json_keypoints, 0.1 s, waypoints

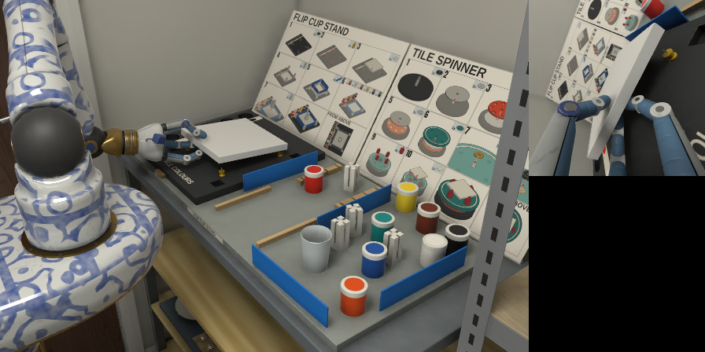R 429 219 78, 95 -24 -20, -18 7 -98, 18, tips 0 -18 146, 13 9 145, -14 10 146. Base. Camera -85 -847 644, 47 73 -49, 83 -56 -3
{"arm": {"points": [314.3, 247.4, 101.1, 432.0, 217.6, 96.3, 425.0, 220.2, 58.9], "thumb": [0.0, -18.5, 146.3], "index": [12.6, 9.4, 145.5], "middle": [-13.8, 10.2, 145.6]}, "base": [0.0, 0.0, 0.000]}

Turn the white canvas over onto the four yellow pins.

{"arm": {"points": [315.4, 248.2, 105.7, 432.0, 218.5, 90.3, 422.7, 220.9, 56.1], "thumb": [0.0, -14.0, 144.5], "index": [15.7, 7.3, 146.1], "middle": [-15.6, 5.5, 144.6]}, "base": [0.1, -0.2, 0.000]}
